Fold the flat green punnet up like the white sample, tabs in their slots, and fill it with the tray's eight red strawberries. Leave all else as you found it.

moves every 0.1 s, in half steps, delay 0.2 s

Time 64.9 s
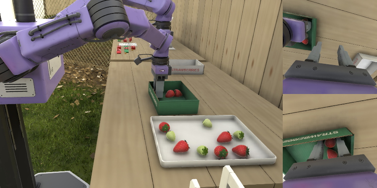C522 R519589467500600500486500599042e479510397 L523559498500600500486500599050e450493539

R500490500
R501446497
R506404489500500500504e481460486
R524398453e482462462
R544424414e487480438
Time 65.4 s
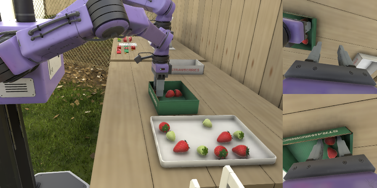C522 R520583467500600500487500599046e478507396 L523559499500600500486500599050e450493539

R563462378e492500421
R575488359e495514417
R578500352e496520419
R576502352e495524426
R576504351e496528434
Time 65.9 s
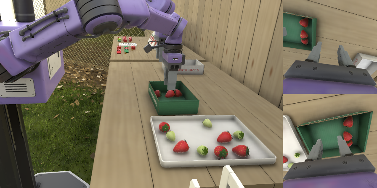C522 R531574444500600501487499599046e476506382 L523559498500600500486500599050e450493539

R576504351e495530443
R577504350e498532453
R577504350e500532465
R578504352e507534480
R575508355e511538491
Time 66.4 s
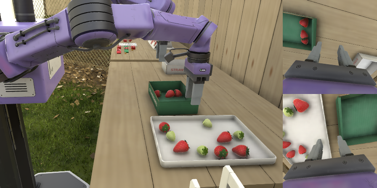C522 R547574414499600501487499599046e475512371 L523559498500600500486500599050e450493539

R566524370e517544499
R554542392
R536538431
R520524465
hold
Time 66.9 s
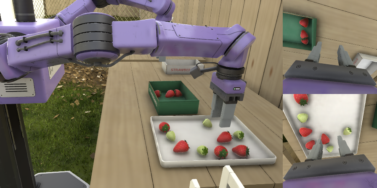C522 R559579389499600501487499599046e478520370 L523559498500600500486500599050e450493539

hold
R500500500
hold
R501512497
R502530495497500499500
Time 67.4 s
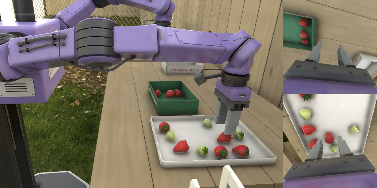C522 R560581388500600500487499599046e478521370 L523559498500600500486500599050e450493539

R502546495497500499497
R501554497
R501544497500500500497
R500526500
R500512500500500500497
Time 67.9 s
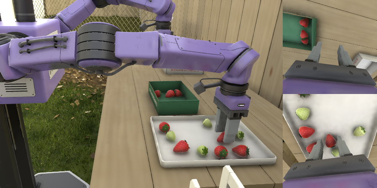C522 R560588387500600499487501599040e479524370 L523559498500600500486500599050e450493539

hold
R500500500500500500497
hold
R500500500500500500497
hold
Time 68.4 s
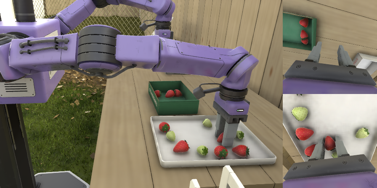C522 R561590387500600499487501599034e479525370 L523559498500600500486500599050e450493539

hold
hold
R499478503
R497438508
R488412533500500500497
R472414577500500500496e489454505
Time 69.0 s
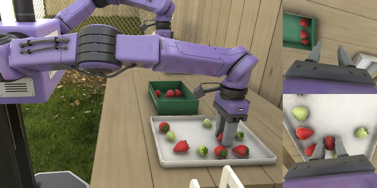C522 R561587387500600499487501599032e479523370 L523559498500600500486500599050e450493539

R456438621500500500509e492456512
R447462651500500500497e497462523
R443480663e501464539
R439486669e505468552
R437490670501500502496e508472564
